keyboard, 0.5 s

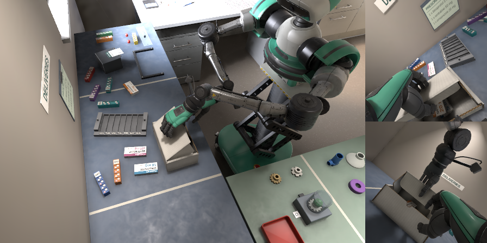R 44 833 683, -58 72 -38, -60 -69 -41, 25, tips 15 20 125, 15 74 125, 7 44 74, -10 40 66, -22 40 59. L -30 799 608, -3 100 -1, 94 4 34, 47, tips 15 -14 125, 21 -75 125, 4 -77 125, -13 -72 122, -28 -73 109. Base. Camera 922, 1 78 63, 100 -1 0

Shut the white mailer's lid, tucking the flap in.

R> a42 r33 w102 x1 L> d13 f15 w4 k5 j12 x16 thumb 0 -2 -1 index 0 2 -1 middle 0 1 0
